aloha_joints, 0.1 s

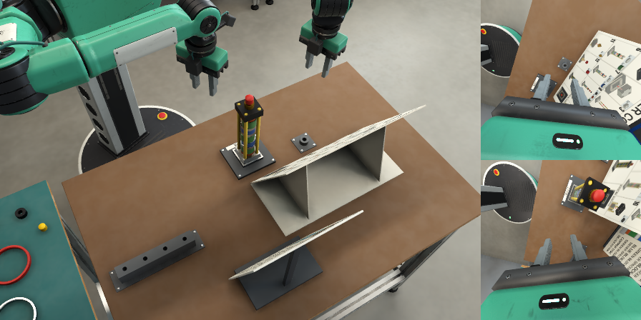R joints 115 26 -98 103 -68 88 -25, 522 -55 322, 0 -1 -100, 98 19 -1, 38. L joints 101 38 -93 84 98 -94 -44, 667 227 270, 1 -1 -100, 100 0 1, 42. Torso joints 606. Camera 1061 -548 1080, -36 42 -83, 76 65 0
[1.759, 0.665, -1.615, 1.472, 1.707, -1.647, -0.766, 0.39, 2.002, 0.454, -1.713, 1.803, -1.184, 1.540, -0.443, 0.35, 0.606]

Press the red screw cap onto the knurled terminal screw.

done
